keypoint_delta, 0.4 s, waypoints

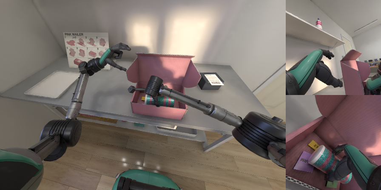R 77 426 359, 21 98 -3, 18 -1 98, 81, tips 15 -1 124, 24 94 125, 6 94 125, -10 41 66, -22 39 60. L -94 233 473, 95 30 -4, -29 88 -37, 89, tips 15 5 124, 24 -99 125, 6 -99 125, -10 -40 66, -22 -39 59. Base. Head 10 38. Camera 1263, -2 73 68, 100 3 0

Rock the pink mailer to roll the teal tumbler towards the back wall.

R506431488500502500493500510t500500500i500500500m500501500r500500500l500500500 L500500500i500500500m500500500r500500500l500500500 B500500500
